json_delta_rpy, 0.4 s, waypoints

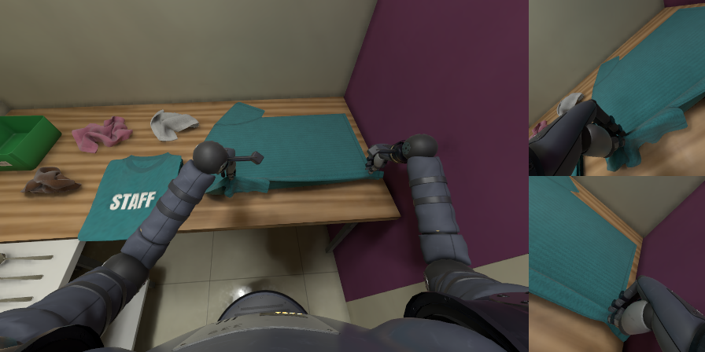R 546 -421 71, -7 1 -100, 99 -8 -7, 0, tips 15 37 125, 21 51 126, 3 52 126, -12 47 122, -27 49 109. L 523 69 119, -3 0 -100, -100 4 3, 0, tips 14 -39 125, 21 -50 125, 4 -50 125, -12 -47 122, -27 -49 109. Base. Head -5 54. Camera 122 -6 663, 58 -5 -81, -8 -100 0

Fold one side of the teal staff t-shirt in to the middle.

{"right": {"position": {"x": 25.4, "y": -0.6, "z": 8.5}, "rotation": {"roll": 0.4, "pitch": 4.7, "yaw": 0.0}, "thumb": {"thumb_x": 5.7, "thumb_y": 43.0, "thumb_z": -24.0}, "index": {"index_x": -2.9, "index_y": -23.8, "index_z": -12.1}, "middle": {"middle_x": 1.5, "middle_y": -12.9, "middle_z": -7.0}, "ring": {"ring_x": 0.0, "ring_y": 0.8, "ring_z": -0.1}, "little": {"little_x": -0.4, "little_y": 0.7, "little_z": 0.0}}, "left": {"position": {"x": 54.4, "y": 0.2, "z": 14.8}, "rotation": {"roll": 0.2, "pitch": 2.2, "yaw": 0.1}, "thumb": {"thumb_x": 6.9, "thumb_y": -41.7, "thumb_z": -24.4}, "index": {"index_x": -3.1, "index_y": 24.2, "index_z": -12.5}, "middle": {"middle_x": 1.1, "middle_y": 10.5, "middle_z": -5.6}, "ring": {"ring_x": 0.0, "ring_y": -0.8, "ring_z": 0.0}, "little": {"little_x": 0.1, "little_y": -0.8, "little_z": 0.0}}, "base": {"forward": -0.1, "left": 0.0, "turn_left": 0.0}}
